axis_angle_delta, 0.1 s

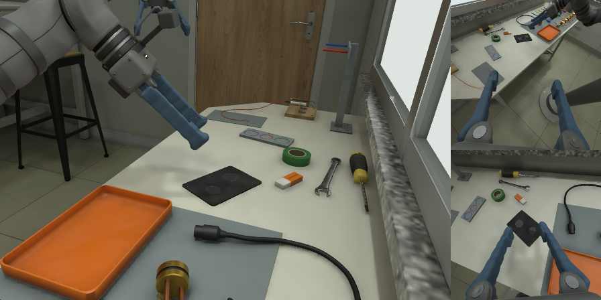R 613 -212 115, 69 0 -73, -3 -100 -3, 60. L 534 263 233, 16 -78 -61, -98 -18 -2, 124. Camera 591 -743 318, 13 90 -41, 99 -11 5

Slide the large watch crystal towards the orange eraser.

right position: 4.2 3.2 -4.6; rotation: -0.15 0.38 -0.91 3.8
left position: 0.0 0.0 0.0; rotation: -0.83 -0.47 0.29 0.1
